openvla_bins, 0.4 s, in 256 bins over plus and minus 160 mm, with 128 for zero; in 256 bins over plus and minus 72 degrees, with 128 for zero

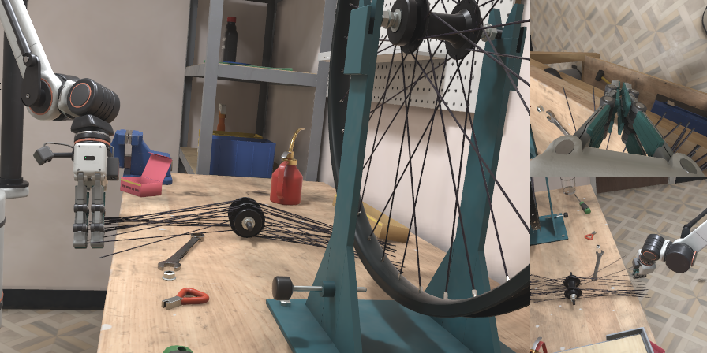R -303 104 968, 5 96 -28, -21 29 94, 5. Camera 275, 10 -98 -15

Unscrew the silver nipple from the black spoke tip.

128 127 128 114 130 123 0
